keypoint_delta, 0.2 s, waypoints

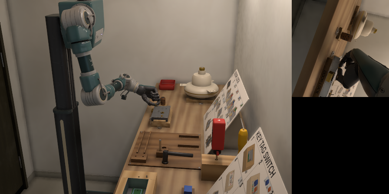R 45 646 1622, 50 47 -73, 80 9 60, 0, tips 17 35 107, 19 54 108, 6 44 66, -10 40 58, -21 39 53. Base. Camera 693, -1 35 94, 100 2 0

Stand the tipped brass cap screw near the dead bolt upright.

R501498500496499497503500502t501506497i501495497m500500497r500500499l500501499
